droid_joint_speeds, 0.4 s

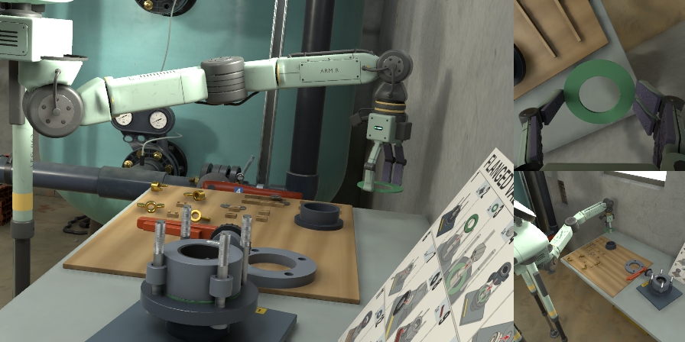R joints -29 102 90 40 -98 -99 19, 905 103 75, 0 0 -100, 50 86 0, 95. Torso joints 582. Base. Camera 773 -1357 376, -9 98 -20, 99 11 8

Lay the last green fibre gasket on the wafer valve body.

[0.00, 0.00, 0.00, 0.00, 0.00, 0.00, 0.00, 0.24, 0.000, -0.007, -0.030, 0.000]
